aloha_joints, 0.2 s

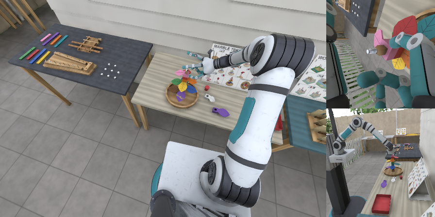R joints 4 44 91 -115 -65 -94, 663 169 1006, 7 82 -58, -62 -42 -66, 94, tips 0 -107 138, 35 -11 147, -12 -17 93, -22 30 147, -97 -31 140. Torso joints 721. Camera 7 202 1649, 47 11 -88, 23 -97 0
[0.062, 0.773, 1.594, -2.015, -1.135, -1.637, 0.59, 0.000, -0.107, 0.138, 0.035, -0.011, 0.147, -0.012, -0.017, 0.093, -0.022, 0.030, 0.147, -0.097, -0.031, 0.140, 0.721]

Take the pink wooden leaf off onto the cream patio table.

[0.032, 0.800, 1.589, -1.987, -1.106, -1.650, 0.59, 0.000, -0.107, 0.138, 0.035, -0.012, 0.147, -0.012, -0.017, 0.093, -0.022, 0.030, 0.146, -0.097, -0.032, 0.140, 0.721]
